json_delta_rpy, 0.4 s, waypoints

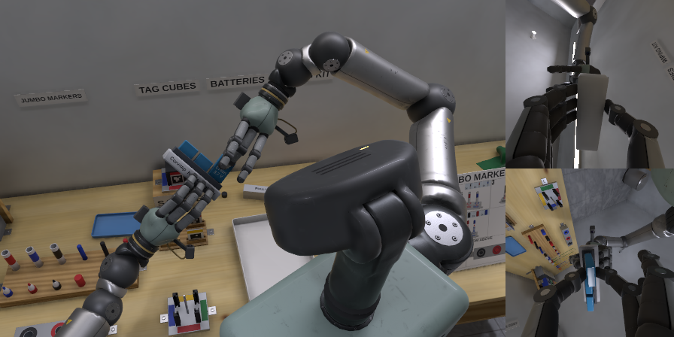R 446 -70 488, -9 79 -61, -80 31 52, 6, tips 0 -12 144, 23 78 145, 0 12 146, -23 83 143. L 451 0 454, 5 -86 51, 79 -28 -55, 33, tips 0 27 145, 23 -24 146, 0 -24 146, -23 -24 146. Base. Camera -73 247 1071, 57 -42 -71, -59 -81 1

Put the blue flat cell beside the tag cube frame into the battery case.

{"right": {"position": {"x": 1.0, "y": 4.6, "z": -6.1}, "rotation": {"roll": 7.8, "pitch": 0.8, "yaw": 1.9}, "grip": 0.00, "thumb": {"thumb_x": 0.0, "thumb_y": 22.3, "thumb_z": -11.7}, "index": {"index_x": 0.0, "index_y": -0.3, "index_z": 0.2}, "middle": {"middle_x": 0.0, "middle_y": -34.0, "middle_z": -21.0}, "ring": {"ring_x": 0.0, "ring_y": -0.3, "ring_z": 0.2}}, "left": {"position": {"x": 0.0, "y": -0.2, "z": 0.3}, "rotation": {"roll": 0.0, "pitch": -0.1, "yaw": 0.0}, "grip": 0.15, "thumb": {"thumb_x": 0.0, "thumb_y": -34.9, "thumb_z": -16.0}, "index": {"index_x": 0.0, "index_y": 20.4, "index_z": -7.3}, "middle": {"middle_x": 0.0, "middle_y": 19.1, "middle_z": -7.0}, "ring": {"ring_x": 0.0, "ring_y": 17.3, "ring_z": -5.2}}, "base": {"forward": 0.0, "left": 0.1, "turn_left": 0.0}}
